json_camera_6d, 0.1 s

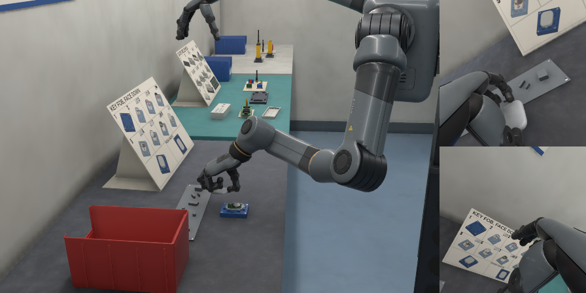R -62 -323 1460, 2 94 34, -91 -12 39, 96, tips 17 -13 122, 29 106 124, 6 107 125, -18 107 121. L -1 130 1424, 3 90 43, 100 -1 -5, 26, tips 17 -17 108, 27 -75 109, 6 -44 69, -13 -41 62. Camera 1446, -2 -94 -34
{"right": {"position": [-0.062, -0.323, 1.460], "rotation": [-0.411, 0.318, -0.854, -0.911, -0.120, 0.394], "gripper": 0.096, "thumb": [0.017, -0.013, 0.122], "index": [0.029, 0.106, 0.124], "middle": [0.006, 0.107, 0.125], "ring": [-0.018, 0.107, 0.121]}, "left": {"position": [-0.001, 0.130, 1.424], "rotation": [0.039, -0.431, 0.902, 0.999, -0.010, -0.048], "gripper": 0.026, "thumb": [0.017, -0.017, 0.108], "index": [0.027, -0.075, 0.109], "middle": [0.006, -0.044, 0.069], "ring": [-0.013, -0.041, 0.062]}}

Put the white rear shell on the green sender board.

{"right": {"position": [-0.062, -0.323, 1.460], "rotation": [-0.412, 0.319, -0.854, -0.911, -0.121, 0.394], "gripper": 0.096, "thumb": [0.017, -0.013, 0.122], "index": [0.029, 0.106, 0.124], "middle": [0.006, 0.107, 0.125], "ring": [-0.018, 0.107, 0.121]}, "left": {"position": [0.022, 0.142, 1.395], "rotation": [-0.004, -0.431, 0.902, 1.000, -0.025, -0.007], "gripper": 0.023, "thumb": [0.017, -0.019, 0.107], "index": [0.027, -0.072, 0.108], "middle": [0.006, -0.044, 0.069], "ring": [-0.013, -0.041, 0.062]}}
